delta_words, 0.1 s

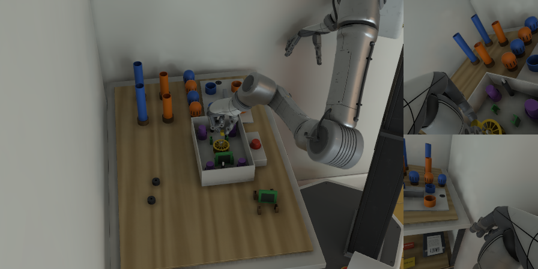R 369 1179 1704, -17 94 -28, -87 -1 49, 104, tips 9 -10 133, 25 112 135, 7 113 135, -11 113 131. L 54 1156 1280, 0 100 0, 94 0 -35, 3, tips 16 -36 134, 18 -62 136, 7 -49 68, -11 -46 60. Base. Camera 2079, -1 68 74, 100 1 0

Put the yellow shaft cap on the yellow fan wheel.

R right 0 tipaway 0t500500500i500500500m500500500r500500500 L down 4 tipaway 0 close 3t502483495i502518493m500501500r500501501 B500500500
